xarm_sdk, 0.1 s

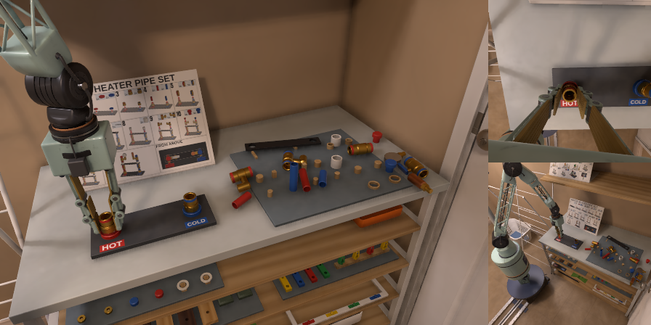R 570 75 57, -1 0 -100, 56 -83 0, 37. Base. Camera 137 -496 623, 75 35 -55, 40 -92 -4
arm.set_servo_cartesian([570.2, 74.7, 57.5, -179.8, 0.3, 34.2])
arm.set_gripper_position(179)
base.move(0.0, 0.0, 0.0)

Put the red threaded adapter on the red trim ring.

arm.set_servo_cartesian([571.2, 74.4, 57.5, -179.8, 0.3, 21.7])
arm.set_gripper_position(252)
base.move(0.1, 0.1, 0.0)
